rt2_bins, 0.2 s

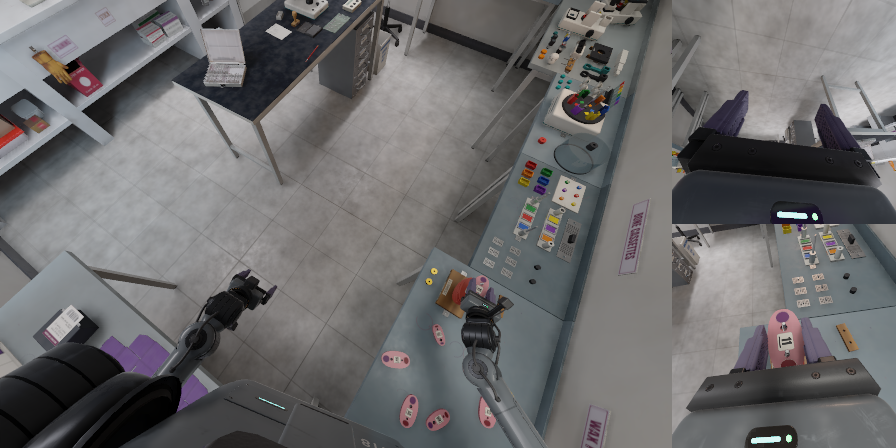R 447 -412 183, 80 -26 -55, -26 -96 7, 47. L 231 291 183, 44 5 -90, 19 97 15, 94. Base. Camera 213 18 984, 34 11 -93, 32 -95 0

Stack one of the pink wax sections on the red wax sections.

0 129 128 124 134 131 128 153 128 128 128 128 128 128 0 128 128 128
